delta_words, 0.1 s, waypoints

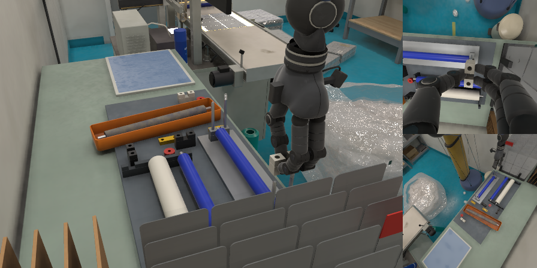R 146 384 516, -2 100 5, 32 6 -95, 14, tips 0 -19 176, 15 18 177, -15 18 178. Base. Camera 1442, -1 54 84, 100 2 0

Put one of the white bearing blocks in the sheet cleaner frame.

R right 1 down 7 tipaway 2 tipleft 1 close 13t500513495i500491497m500491496 B500500500
